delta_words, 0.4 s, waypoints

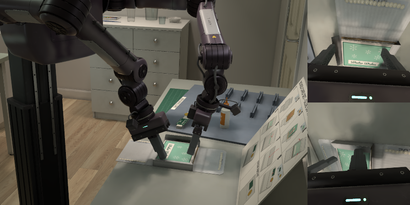R 34 566 1055, 42 90 -10, -88 44 21, 0. L 134 556 1120, -24 97 6, -23 0 -97, 110. Base. Camera 600, 1 36 93, 100 -2 0

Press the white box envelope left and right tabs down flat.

R down 1 tipaway 0 L left 1 down 1 near 6 tipaway 0 B500500500
